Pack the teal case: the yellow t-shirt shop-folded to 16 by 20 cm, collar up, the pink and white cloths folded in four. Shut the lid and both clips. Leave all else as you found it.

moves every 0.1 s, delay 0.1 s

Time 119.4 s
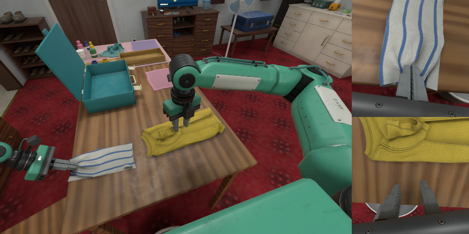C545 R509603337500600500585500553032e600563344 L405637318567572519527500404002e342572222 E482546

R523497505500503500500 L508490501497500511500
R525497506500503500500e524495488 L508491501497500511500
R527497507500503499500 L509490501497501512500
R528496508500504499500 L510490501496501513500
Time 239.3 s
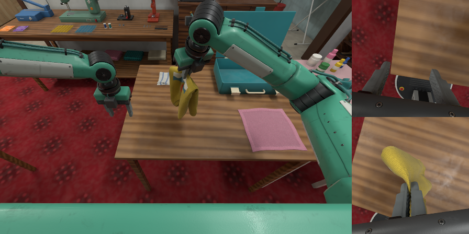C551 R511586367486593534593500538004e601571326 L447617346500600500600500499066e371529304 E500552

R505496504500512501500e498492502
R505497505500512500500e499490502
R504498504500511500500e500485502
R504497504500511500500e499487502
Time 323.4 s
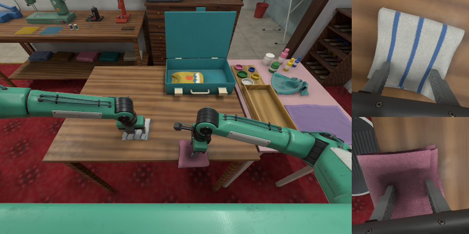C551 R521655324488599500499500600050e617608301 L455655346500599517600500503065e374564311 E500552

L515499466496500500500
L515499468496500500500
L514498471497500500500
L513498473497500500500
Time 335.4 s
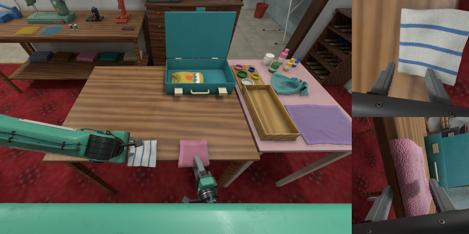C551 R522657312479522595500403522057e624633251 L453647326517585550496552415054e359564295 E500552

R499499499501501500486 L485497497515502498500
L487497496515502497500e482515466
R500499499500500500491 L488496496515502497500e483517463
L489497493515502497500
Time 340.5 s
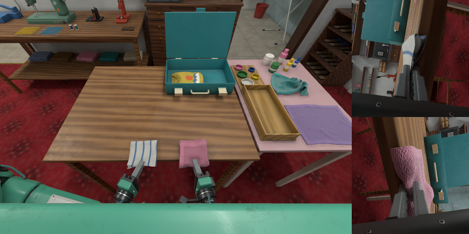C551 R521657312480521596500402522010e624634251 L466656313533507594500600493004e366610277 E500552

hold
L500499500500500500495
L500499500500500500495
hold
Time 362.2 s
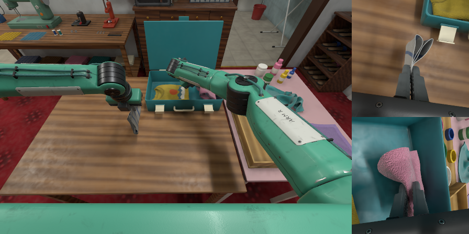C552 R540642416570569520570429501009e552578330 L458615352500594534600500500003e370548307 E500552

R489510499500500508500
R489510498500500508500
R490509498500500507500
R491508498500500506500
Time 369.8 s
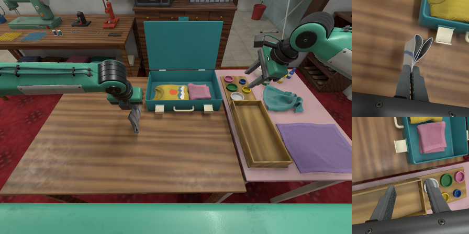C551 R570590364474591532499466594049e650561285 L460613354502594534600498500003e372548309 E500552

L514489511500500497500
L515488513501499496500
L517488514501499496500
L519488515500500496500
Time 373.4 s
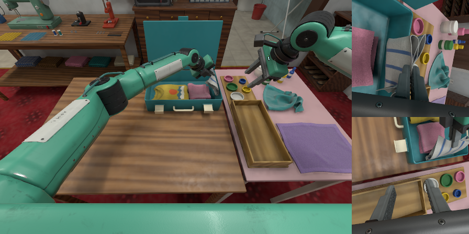C552 R570590364474591532499466594049e649560285 L551622417567566534570429501003e450579331 E500552

hold
hold
hold
L498498499
L497498499
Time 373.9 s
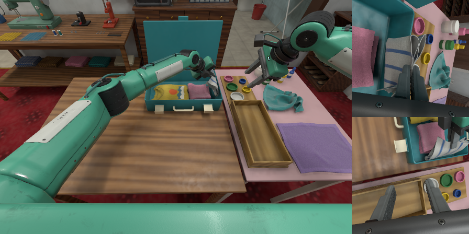C551 R570590364474591532499466594049e649560285 L551622417567566534570429501003e450579331 E500552

hold
hold
hold
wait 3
L498502498501500499500
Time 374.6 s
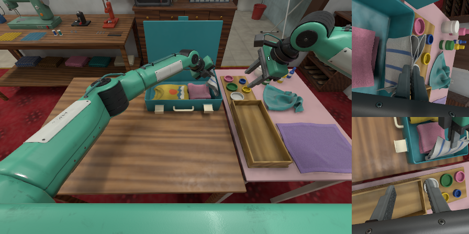C551 R570590364474591532499466594049e649560285 L551622417567566534570429501003e450579331 E500552

L497505498
L495508498
L494509498500500499500
L492510498
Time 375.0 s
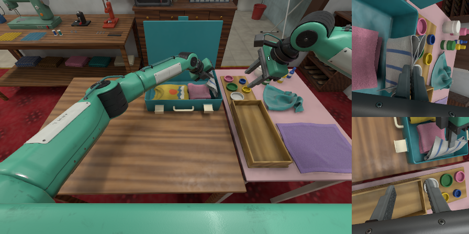C551 R570590364474591532499466594049e649560285 L550626417568565535569428500003e448582330 E500552

L490511498
L487511498e494505499
L486512498
L485511498
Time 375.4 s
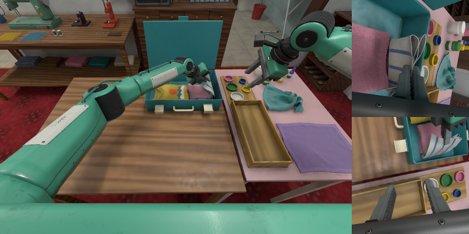C551 R570590364474591532499466594049e649560285 L545631417568565535569428500003e444585330 E500552

L485512498
L484511499
L484511499
L484511498
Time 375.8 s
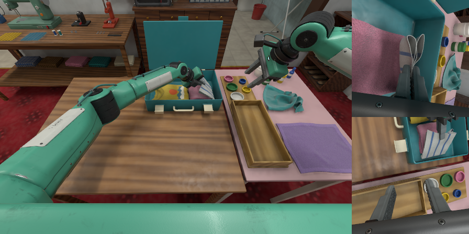C551 R570590364474591532499466594049e649561284 L539637417568565535569428500003e439588329 E500552

L485511498500500501500
L485510499
L486509498500500501500
L489509498500500501500
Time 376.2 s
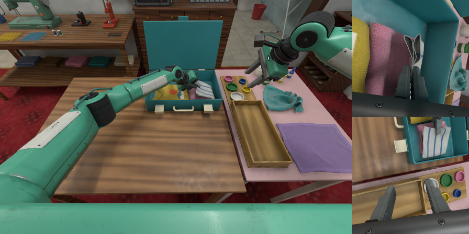C551 R570590364474591532499466594049e649561284 L532642417567566535570429500003e435591328 E500552

L491508498500500501500
L494507499500500502500
L496506499
L498503498
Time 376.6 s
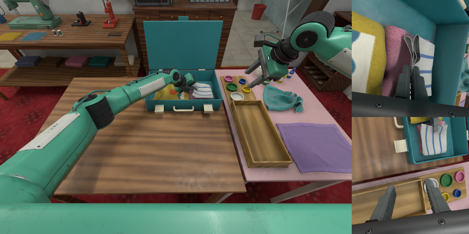C551 R570590364474591532499466594049e649561284 L530646417565567535572430500003e435592327 E500552

hold
hold
hold
L498499499500500501510
L497498500500500501517
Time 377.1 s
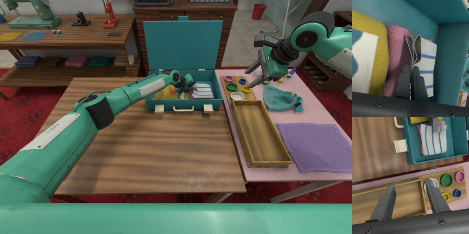C551 R570590364474591532499466594049e649561284 L530646417565568535573431500017e435593327 E500552

L496497499500500502500
L494497499500499502504
L492497499500499503500
L490496499500500505500e498490503
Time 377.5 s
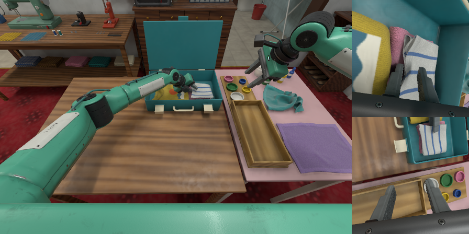C551 R570590364474591532499466594049e649561284 L528646417562570535575433501024e434591328 E500552

L489495498500501507500e498487504
L486494498500500508500e497487504
L484492499500500509500e497486504
L484490499500500510503
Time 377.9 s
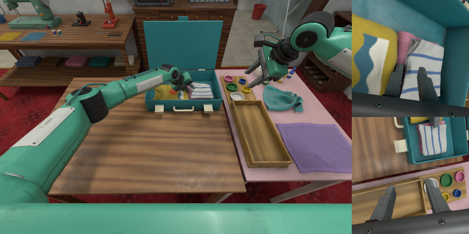C551 R570590364474591532499466594049e650561284 L522643417552578535583444501024e431585330 E500552

L486485499500500511500
L488479498500500513500
L489474499500500514500
L490472498500500513500
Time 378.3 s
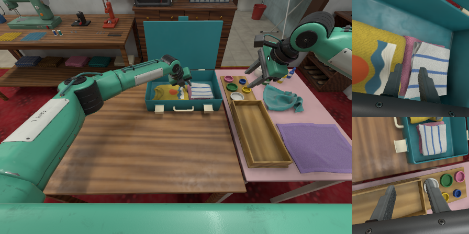C551 R570590364474591532499466594049e650561284 L517634417536586535592461501027e431575332 E500552

L490477493500501509500
L490483488500502505500
L489485483500502503500e484486500
L488483480500502504500
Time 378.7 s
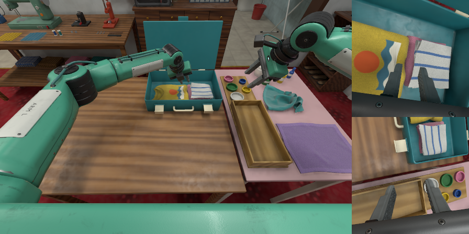C552 R570590364474591532499466594049e649561284 L513628413530589535595468499027e426567333 E500552

L486480477500503505500
L484481474501503505500
L481482472501503505500
L479484470500504506500
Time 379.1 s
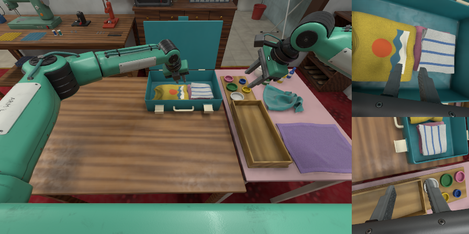C551 R570590364474591532499466594049e649561284 L507620402525590535597475494027e415560332 E500552

L476488468500507506500
L475492466500509506500e472488492
L473495465500511506500
L473496464499513506500
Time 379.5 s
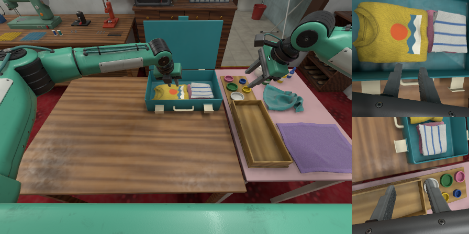C551 R570589364474591532499466594049e650560285 L496615388521592533597485482027e402554328 E500552

L472496465499513505500
L471497465499512505500
L471498466500512505500e472493485
L472498467500512505500
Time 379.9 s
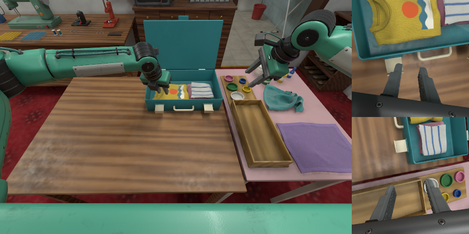C551 R570589364474591532499466594049e650560285 L485615374519594529593492464027e389552321 E500552

L473498470499511504500
L474499472499510504500
L476499475499509504500
L479499477499508503500
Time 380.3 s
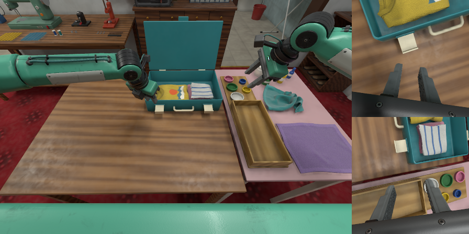C551 R570590364474591532499466594049e650561285 L474615362518595526587498451027e378551314 E500552

L482499481500506503500
L485499484500505502500
L491499491
hold
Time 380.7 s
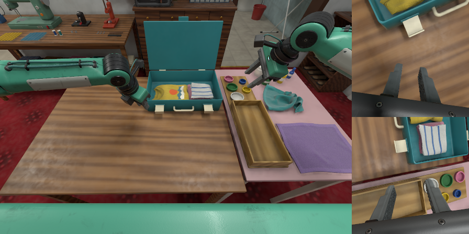C551 R570590364474591532499466594049e650561285 L468615356517595525583500444027e372551309 E500552

L500500499500500501500
hold
hold
hold
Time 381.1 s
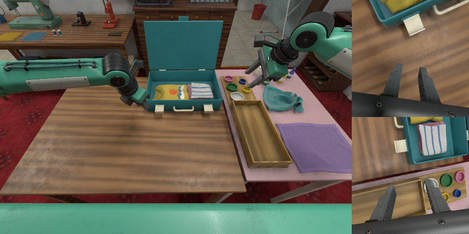C551 R570590364474591532499466594049e650561285 L468615356516596525583501444027e372551310 E500552

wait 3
L500500500
hold
L500499499
hold
R497500501
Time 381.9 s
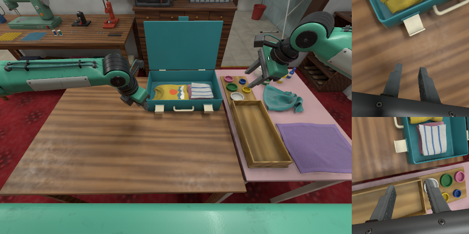C551 R570590364474591532499466594049e650561285 L468615356516596525583500444027e372551310 E500552

R493502505500501499500
R488504509500501499497
R485505512500500499500
R484506513500500499500
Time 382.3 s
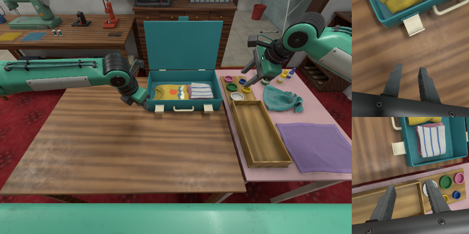C551 R566592368476591532499467594046e646562290 L468615356516596525583501444027e373551310 E500552

R482508514500501498500
R480509516500501498497
R479510518
R478512519500501499500
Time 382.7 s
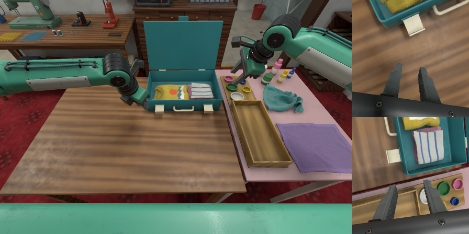C551 R557597377478592532500467594043e639563299 L468615356516596525583501444027e373551310 E500552

R476513520500501498500
R475514520500501498495
R475516521500501498500
R475517521500501498497e471503524
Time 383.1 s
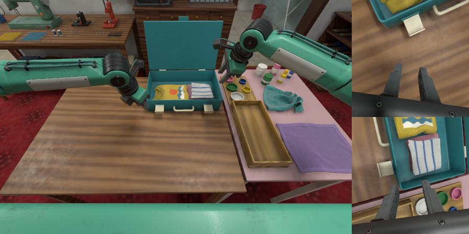C551 R548603385481593532500468595038e629566309 L468615356516596525583501444027e373551310 E500552

R474517521500500498500 Le501497501
R474517521500500498500
R475519520500501497500
R474521521500501497494
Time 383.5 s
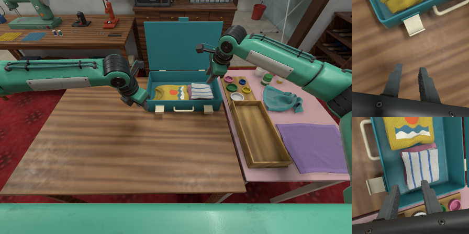C551 R537612395485594531499469595035e616568318 L468616356516596525583500444027e373550310 E500552

R473521522500501498500
R472521523500501498500
R473521522500501497500
R474522520500501497495
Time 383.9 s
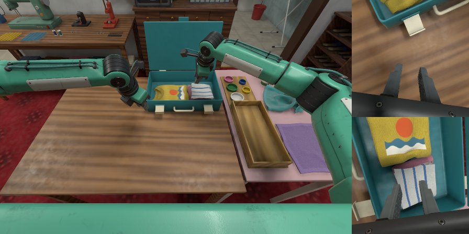C552 R524623406490595530499470595024e600572326 L468616356516596525583500444027e373550309 E500552

R476522519500501497500
R480521516500501498500
R483522513500501498500
R487522510500501498496
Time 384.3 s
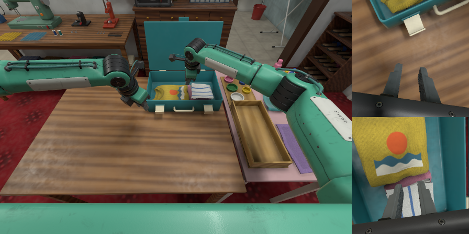C552 R516631413493595530499470596024e585575330 L468616356516596525583500444027e373550309 E500552

R491521507500501498500
R495519504
R497518502
R498518501
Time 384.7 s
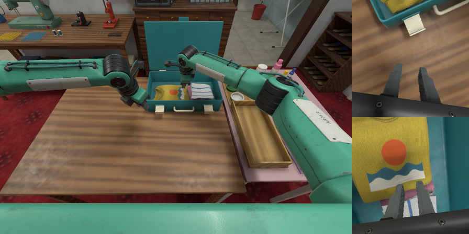C552 R513642416495595529500471596020e577579330 L468616356516596525583500444027e373550309 E500552

R499517501
R501514500
R502511499
R502509498
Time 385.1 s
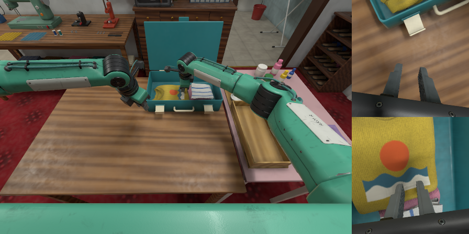C552 R513647416495595529500470596020e575582329 L468616356516596525583500444027e373550309 E500552

R503508499
R504507499e498502501
R506506499
R507505499
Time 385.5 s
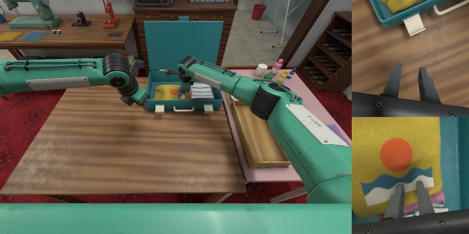C552 R515650416495595530500470595020e576583329 L468615356516596525583500444027e373550309 E500552

R507504499
R507503499
R506502499
R504501499
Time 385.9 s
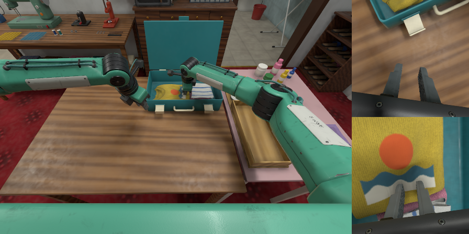C552 R517652416495595530500470596020e578584329 L468615356516596525583500444027e373550309 E500552

R502500499
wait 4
R501499499
R502499499
hold
